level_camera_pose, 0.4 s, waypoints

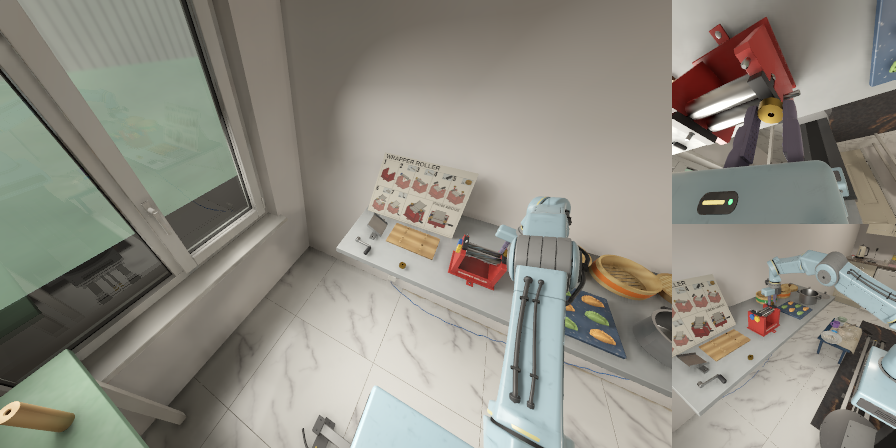R 617 605 505, 1 100 0, 75 0 -66, 27. Base. Camera 749, 0 67 74, 100 0 0
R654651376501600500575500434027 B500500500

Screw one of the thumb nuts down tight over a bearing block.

R655651377500600500595500470042
